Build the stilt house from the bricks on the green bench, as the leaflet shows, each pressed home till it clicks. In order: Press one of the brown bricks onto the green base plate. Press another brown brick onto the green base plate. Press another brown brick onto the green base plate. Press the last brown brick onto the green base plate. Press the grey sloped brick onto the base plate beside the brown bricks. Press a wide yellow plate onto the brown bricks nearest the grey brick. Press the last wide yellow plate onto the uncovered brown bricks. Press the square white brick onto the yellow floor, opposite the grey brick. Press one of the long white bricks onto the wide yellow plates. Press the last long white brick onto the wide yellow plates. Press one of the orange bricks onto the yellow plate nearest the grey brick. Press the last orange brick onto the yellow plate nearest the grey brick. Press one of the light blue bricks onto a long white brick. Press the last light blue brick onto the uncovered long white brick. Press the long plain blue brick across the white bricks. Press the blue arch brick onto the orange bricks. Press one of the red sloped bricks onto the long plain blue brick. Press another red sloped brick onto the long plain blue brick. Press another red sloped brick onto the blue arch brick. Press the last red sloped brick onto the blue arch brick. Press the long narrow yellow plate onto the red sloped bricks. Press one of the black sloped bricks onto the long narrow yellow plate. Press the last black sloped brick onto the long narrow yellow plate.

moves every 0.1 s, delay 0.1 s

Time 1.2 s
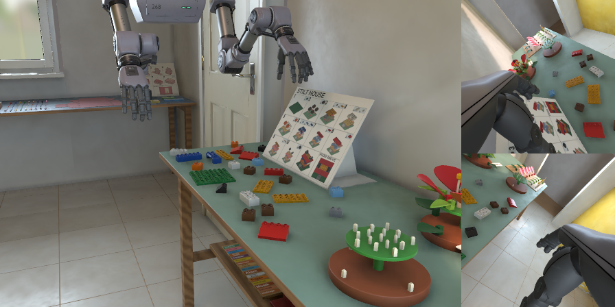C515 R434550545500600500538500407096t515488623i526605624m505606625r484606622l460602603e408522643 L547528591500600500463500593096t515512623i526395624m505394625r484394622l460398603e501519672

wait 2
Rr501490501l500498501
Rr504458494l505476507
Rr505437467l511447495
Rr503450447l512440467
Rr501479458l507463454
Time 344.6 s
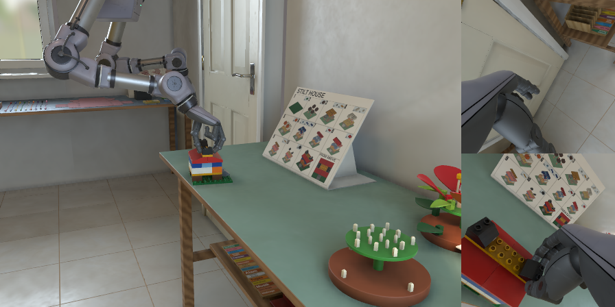C515 R482580556501599486598502522030t515523624i522568625m505568624r488543555l472540551e379512549 L440570739451585521413452488096t515512623i526395624m505394625r484394622l461399604e364521713

Rt500496500i500505500m500505500r500500501
Rt500493501i501508500m500508501r500498505l500499504
Rt500495501i501506500r500499505l501498505
R500495501t500498501m500503501r500499505l501498506
R499486502t500501500m500499500r500499505l500499504
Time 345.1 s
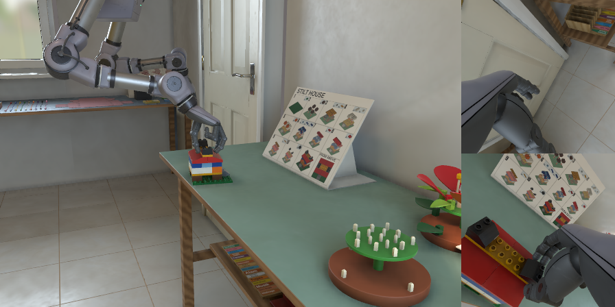C515 R482580556501599486598502522043t515517625i523575626m505576625r488542560l473538555e379512549 L440570739451585521413452488096t515512623i526395624m505394625r484394622l461399604e364521713

R502481502501500500500t500500499i500501500m500501500r500499505l500500503
R506482501504500500500m500501500r500499504
R512486501507500501500t500499500
R517492500508500501500
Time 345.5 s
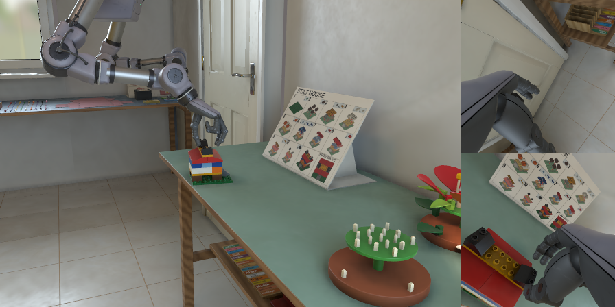C515 R483572557501599490598502522044t515518624i523576626m505576625r489540566l473538559e382508542 L440570739451585521413452488096t515512623i526395624m505394625r484394622l461399604e364521713

R516499499507500500500
R511507500505500500500
R505510500503500500500
R502508501
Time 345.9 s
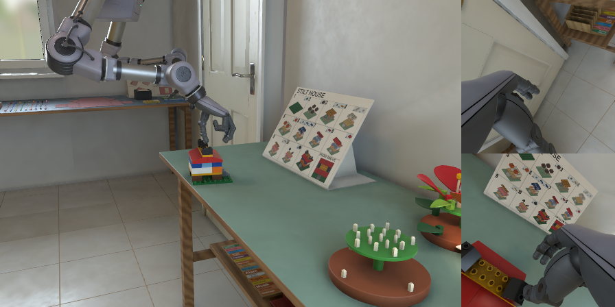C515 R489573557500600499598500522044t515517624i523576626m505576625r489540566l473538559e387509539 L440570739451585521413452488096t515512623i526395624m505394625r484394622l461399604e364521713

R500507500
R498509501
R498511502
R497514502
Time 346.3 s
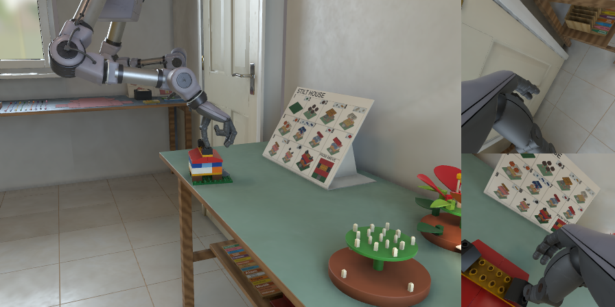C515 R489575557501600500598499522044t514517624i523576626m505576625r489540566l473538559e387510542 L441570739451585521413452488096t515512623i526395624m505394625r484394622l461399604e364521713

R496516501
R495517501t502502501
R494518501
Rt502503501
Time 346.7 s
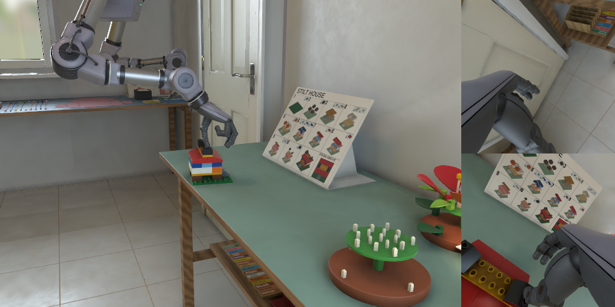C515 R490576558499600499597501522046t514515624i523576626m505576625r489540566l473538559e387512543 L441570738451585520413453488096t515512623i526395624m505394625r484394622l461399604e364521713

R494514500t502504501
R495509500t503504502
R496501499
R498493499t503503501
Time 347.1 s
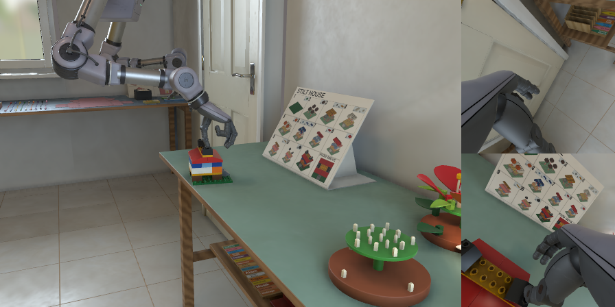C515 R489576557498600499597502522043t514518624i523576626m505576625r489540566l473538559e387511541 L441570739451585520413452488096t515512623i526395624m505394625r484394622l461399604e364521713

R500490499
Rt500499500
Rt499498500
Rt498498499
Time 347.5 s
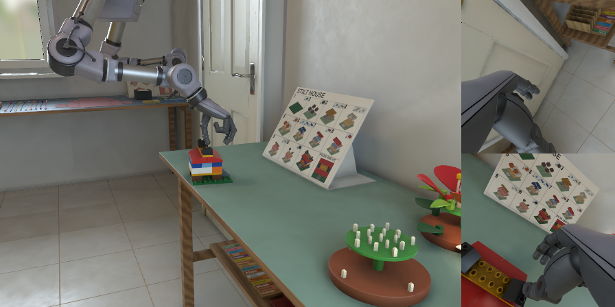C515 R489573557500600499598500522042t517519625i523576626m505576625r489540566l473538559e387508539 L441570739451585521413452488096t515512623i526395624m505394625r484394622l461399604e364521713

hold
R502496498499499500500t499497500i500502500m500502500
R506490495497498499500t500494500i501505500m500505500
R511483493496496497500t500491500i501508500m500509500
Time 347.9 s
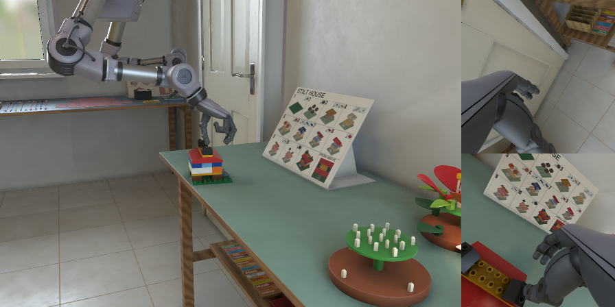C515 R489572556500600499597500523046t515517625i523577626m505577625r489540566l473538559e387507537 L440570739451585521413452488096t515512623i526395624m505394625r484394622l461399604e364521713

R514478491494493496500t500490500i501510500m500510500
R515475490493492496500t500489500i501511500m500511500
R517471491492491496500t500490500i501510500m500510500
R517470493492491495500m500506500
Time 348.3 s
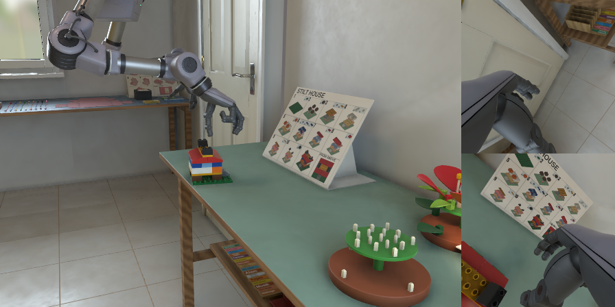C515 R495562552506599490595497532071t515504625i524590626m505590625r489540566l473538559e393500528 L440570739451585520413452488096t515512623i526395624m505394625r484394622l461399604e364521713

R517469495492491495500
R514472497492491496500
R513472499492491496500
R511477500494492497500
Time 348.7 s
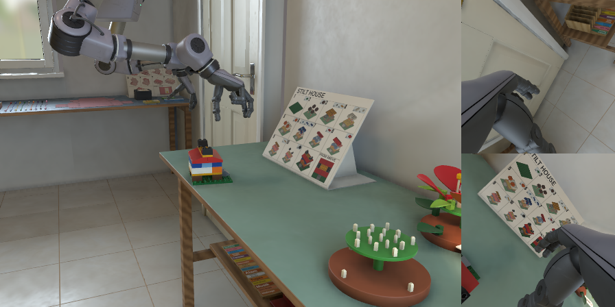C515 R502549550514597479589497546080t515499624i525594626m505594625r489540566l473538559e400491518 L440570739451585520413452488096t515512623i526395624m505394625r484394622l461399604e364521714

R508482501495494498500
R505489501497496498500
R502495501
R500499500
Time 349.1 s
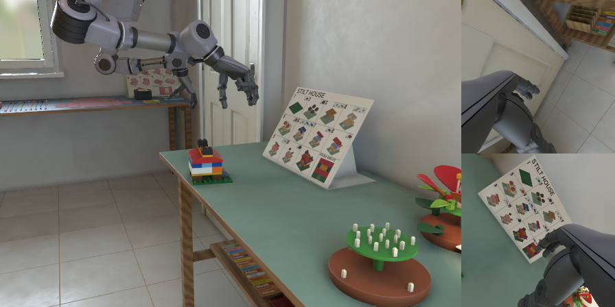C515 R506542550519595474585497553080t515499624i525594626m505594625r489540566l473538559e403486515 L441570739451585521413452488096t515512623i526395624m505394625r484394622l461399604e364521713

hold
hold
hold
hold
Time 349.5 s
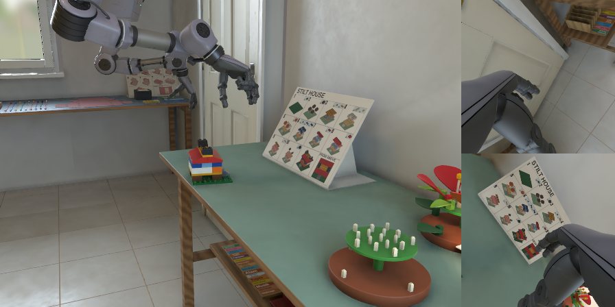C515 R506542550519595475585497553080t515499624i525594626m505594625r489540566l473538559e403485515 L440570739451585521413452488096t515512623i526395624m505394625r484394622l461399604e364521713

hold
hold
hold
hold
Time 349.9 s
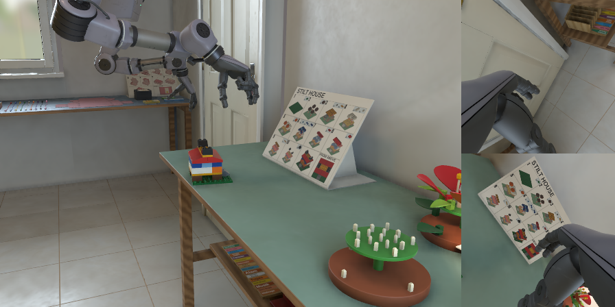C515 R506542550519595475585497553080t515499624i525594626m505594625r489540566l473538559e403485515 L440570739451585521413452488096t515512623i526395624m505394625r484394622l461399604e364521713

hold
hold
hold
hold
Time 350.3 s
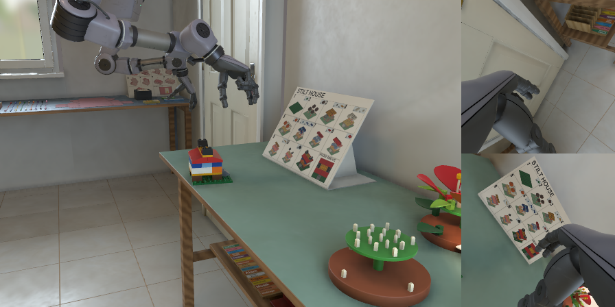C515 R506542550519595475585497553080t515499624i525594626m505594625r489540566l473538559e403485515 L440570739451585521413452488096t515512623i526395624m505394625r484394622l461399604e364521713

done
